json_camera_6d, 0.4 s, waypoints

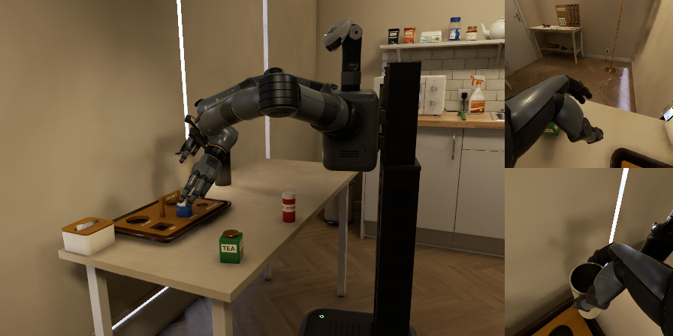R -282 -42 1656, -54 83 10, -17 -22 96, 62, tips 17 4 124, 27 81 125, 6 83 125, -14 42 57. L -189 78 1171, -54 83 11, -16 -23 96, 66, tips 16 -5 123, 27 -88 125, 6 -88 124, -13 -40 67. Base. Camera 1269, -3 -97 -24
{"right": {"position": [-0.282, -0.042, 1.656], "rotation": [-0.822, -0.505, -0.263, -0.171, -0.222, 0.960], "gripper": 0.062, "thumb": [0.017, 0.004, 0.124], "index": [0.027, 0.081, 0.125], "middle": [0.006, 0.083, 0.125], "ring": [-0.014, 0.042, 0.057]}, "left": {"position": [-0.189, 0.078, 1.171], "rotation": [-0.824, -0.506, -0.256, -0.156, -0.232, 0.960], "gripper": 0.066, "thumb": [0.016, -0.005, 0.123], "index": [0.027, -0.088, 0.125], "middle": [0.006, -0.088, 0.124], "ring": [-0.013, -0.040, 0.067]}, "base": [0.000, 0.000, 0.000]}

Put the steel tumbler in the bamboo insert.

{"right": {"position": [-0.313, -0.028, 1.568], "rotation": [-0.818, -0.510, -0.266, -0.177, -0.217, 0.960], "gripper": 0.048, "thumb": [0.019, 0.029, 0.123], "index": [0.026, 0.070, 0.124], "middle": [0.006, 0.070, 0.123], "ring": [-0.013, 0.042, 0.057]}, "left": {"position": [-0.188, 0.077, 1.171], "rotation": [-0.824, -0.506, -0.256, -0.155, -0.233, 0.960], "gripper": 0.066, "thumb": [0.016, -0.005, 0.123], "index": [0.027, -0.088, 0.124], "middle": [0.006, -0.088, 0.124], "ring": [-0.013, -0.040, 0.066]}, "base": [0.000, 0.000, 0.000]}
